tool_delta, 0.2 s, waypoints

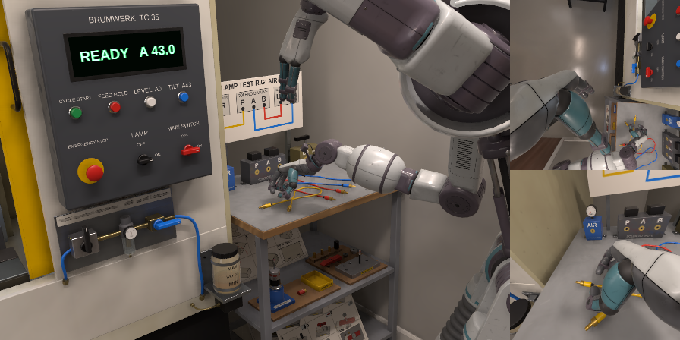R 44 604 1643, -54 79 -30, -47 1 88, 17, tips 24 32 133, 26 84 135, 8 54 93. L 97 128 1223, 6 68 73, 39 -69 60, 119, tips 21 14 152, 30 -130 154, 6 -130 154. Base. Camera 645, -2 29 96, 100 5 0

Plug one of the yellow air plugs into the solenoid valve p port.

R503503513500500500501t500499500i500500500m500500501 L500500500t500500500i500500500m500500500 B500500500
